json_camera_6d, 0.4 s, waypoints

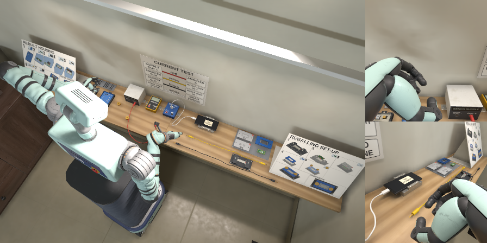R -46 66 1612, 5 -13 99, 100 9 -4, 10, tips 15 23 90, 15 56 92, 5 37 62. L -495 -209 1614, 68 30 67, 1 91 -42, 14, tips 14 -21 91, 14 -58 92, 5 -36 62. Base. Camera 1592, 1 -47 -88
{"right": {"position": [-0.046, 0.066, 1.612], "rotation": [0.081, -0.988, -0.135, 0.996, 0.087, -0.035], "gripper": 0.010, "thumb": [0.015, 0.023, 0.090], "index": [0.015, 0.056, 0.092], "middle": [0.005, 0.037, 0.062]}, "left": {"position": [-0.495, -0.209, 1.614], "rotation": [0.731, -0.295, -0.615, 0.010, 0.906, -0.423], "gripper": 0.014, "thumb": [0.014, -0.021, 0.091], "index": [0.014, -0.058, 0.092], "middle": [0.005, -0.036, 0.062]}, "base": [0.000, 0.000, 0.000]}

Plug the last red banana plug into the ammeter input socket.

{"right": {"position": [-0.042, 0.068, 1.612], "rotation": [0.081, -0.987, -0.140, 0.996, 0.087, -0.035], "gripper": 0.011, "thumb": [0.015, 0.022, 0.091], "index": [0.015, 0.056, 0.092], "middle": [0.005, 0.037, 0.062]}, "left": {"position": [-0.490, -0.207, 1.612], "rotation": [0.734, -0.292, -0.613, 0.008, 0.907, -0.421], "gripper": 0.015, "thumb": [0.014, -0.021, 0.091], "index": [0.014, -0.059, 0.091], "middle": [0.005, -0.036, 0.063]}, "base": [-0.020, 0.087, 0.123]}
